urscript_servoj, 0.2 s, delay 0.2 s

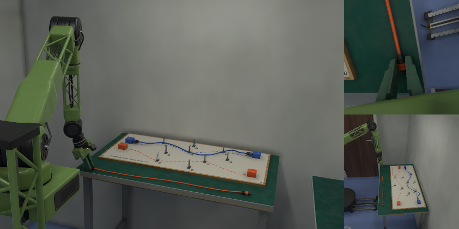R joints -17 62 115 -99 19 27, 775 135 6, 18 -28 -94, -98 0 -19, 16. Torso joints 833. Base. Camera -859 -696 859, 93 24 -29, 26 -96 4
servoj([-0.2924, 1.0900, 2.0060, -1.7265, 0.3286, 0.4684])
rq_move(215)
set_torso([0.833])
set_base([0.000, 0.000, 0.0000])

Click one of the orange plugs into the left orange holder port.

servoj([-0.2821, 1.0487, 2.0211, -1.6609, 0.3252, 0.3884])
rq_move(255)
set_base([0.000, 0.000, -0.0001])
